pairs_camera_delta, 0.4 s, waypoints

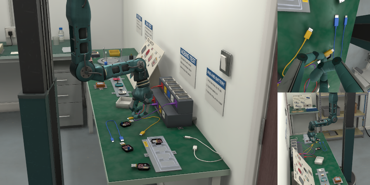R -23 112 1716, -34 89 31, -88 -42 22, 7, tips 0 -7 146, -18 -11 98, -6 4 147. Base. Camera 775, 1 -94 -35

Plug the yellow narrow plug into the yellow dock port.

position x=-3 y=-57 z=-18 rotation rx=+16.6 ry=+18.9 rz=+13.1 grip=-1 thumb thumb_x=+0 thumb_y=+12 thumb_z=-8 index index_x=+0 index_y=+0 index_z=+1 middle middle_x=+14 middle_y=-8 middle_z=-11 | base forward=+0 left=+0 turn_left=+0.0
